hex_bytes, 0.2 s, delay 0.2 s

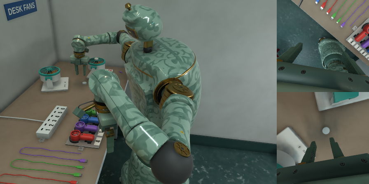R -338 623 1236, -1 100 1, 100 1 -9, 38. L -78 502 529, 0 100 0, -35 0 94, 110. Base. Camera 707, 3 51 86, 100 -7 0

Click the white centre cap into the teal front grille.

80080E83E800800800A66800800800800800800000800800800
